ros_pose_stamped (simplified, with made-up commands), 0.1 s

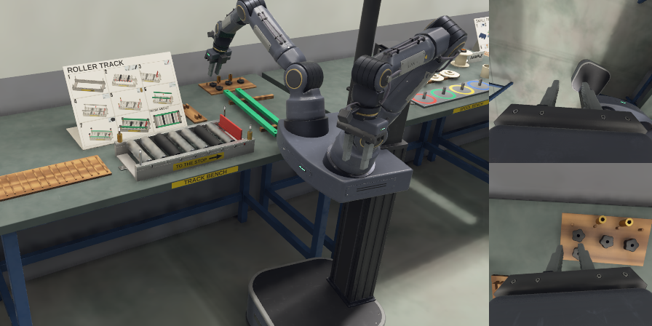R 173 -805 90, 9 -29 -95, -95 -31 0, 28. L 268 446 332, 0 -1 -100, 34 -94 0, 43. Base. Camera 1012 1426 981, -36 -79 -49, -92 38 6
right_pose: {position: {x: 0.1730, y: -0.8054, z: 0.0902}, orientation: {x: 0.800, y: -0.580, z: 0.125, w: 0.091}}
right_gripper: {position: 0.0278}
left_pose: {position: {x: 0.2676, y: 0.4464, z: 0.3323}, orientation: {x: 0.985, y: 0.175, z: -0.001, w: 0.002}}
left_gripper: {position: 0.0432}
base: {forward: 0.0000, left: 0.0000, turn_left: 0.000}

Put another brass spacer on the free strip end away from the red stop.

right_pose: {position: {x: 0.1423, y: -0.8470, z: 0.0763}, orientation: {x: 0.790, y: -0.592, z: 0.127, w: 0.093}}
left_pose: {position: {x: 0.2675, y: 0.4461, z: 0.3324}, orientation: {x: 0.985, y: 0.175, z: -0.001, w: 0.001}}
base: {forward: 0.0000, left: -0.0001, turn_left: 0.000}
